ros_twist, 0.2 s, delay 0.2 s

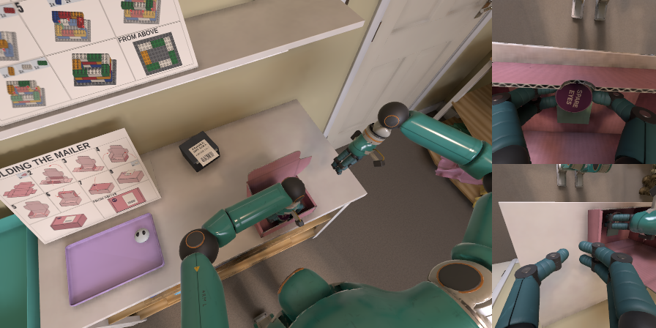R 420 -319 160, -2 34 -94, -2 94 35, 15, tips 0 -17 146, 12 15 146, -12 15 146. L 392 -102 8, 0 0 -100, -2 100 0, 43, tips 0 32 129, 12 -28 130, -12 -29 130. Base. Camera 185 129 891, 45 -19 -87, -41 -91 -1

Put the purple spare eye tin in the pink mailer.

right_twist: {linear: {x: 0.000, y: 0.000, z: 0.000}, angular: {x: 0.00, y: 0.00, z: 0.00}}
right_gripper: {position: 0.015}
right_thumb: {thumb_x: 0.000, thumb_y: 0.000, thumb_z: 0.000}
right_index: {index_x: 0.000, index_y: 0.000, index_z: 0.000}
right_middle: {middle_x: 0.000, middle_y: 0.000, middle_z: 0.000}
left_twist: {linear: {x: 0.000, y: 0.000, z: 0.000}, angular: {x: 0.00, y: 0.00, z: 0.00}}
left_gripper: {position: 0.048}
left_thumb: {thumb_x: 0.000, thumb_y: 0.021, thumb_z: 0.006}
left_index: {index_x: 0.000, index_y: -0.021, index_z: 0.003}
left_middle: {middle_x: 0.000, middle_y: -0.021, middle_z: 0.005}
cmd_vel: {linear: {x: 0.000, y: 0.000}, angular: {z: 0.00}}
